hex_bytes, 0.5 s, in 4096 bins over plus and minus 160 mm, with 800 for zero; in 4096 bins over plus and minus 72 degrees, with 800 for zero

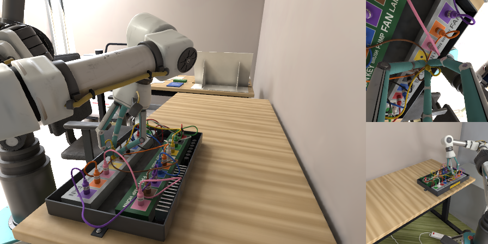R -169 268 484, -37 92 10, -90 -38 22, 8, tips 0 -10 198, 9 3 198, -9 7 199. Base. Camera 346, 1 36 93, 100 -2 0

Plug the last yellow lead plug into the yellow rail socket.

80278C83080E84D802F48800800800800800800800800800800800800
